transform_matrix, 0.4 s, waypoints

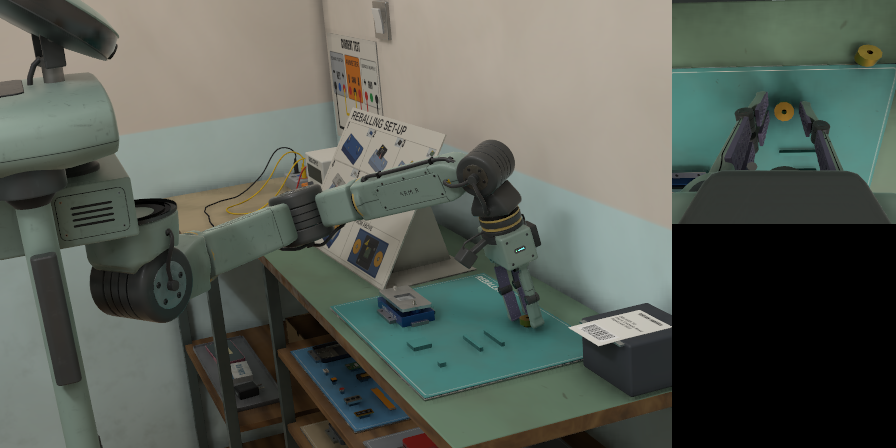R 801 -64 31, 22 0 -98, -1 -100 0, 40. Camera 111 -1446 638, 26 92 -27, 95 -30 -11
matrix: 0.975 -0.009 0.221 0.801 -0.009 -1.000 0.000 -0.064 0.221 -0.002 -0.975 0.031; gripper: 0.040

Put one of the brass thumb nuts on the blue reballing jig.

matrix: 1.000 -0.008 0.009 0.799 -0.008 -1.000 0.000 -0.063 0.009 0.000 -1.000 0.029
